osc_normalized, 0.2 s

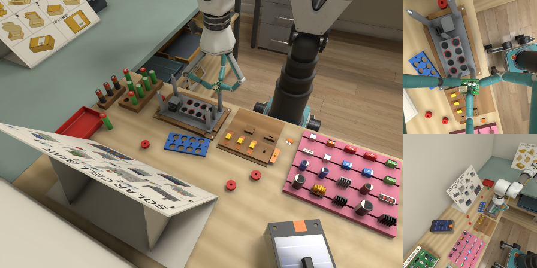R 466 -169 922, 0 1 -100, -69 73 0, 30, tips 0 -24 167, 21 14 167, -13 7 164. Base. Camera 939 54 1409, -52 -32 -79, -45 89 -7

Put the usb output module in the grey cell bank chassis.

[0.036, -0.244, 0.029, -0.006, 0.001, -0.581, 0.83, 0.000, 0.000, 0.000, 0.000, 0.000, 0.000, 0.000, 0.000, 0.000, 0.000, 0.000, 0.000]
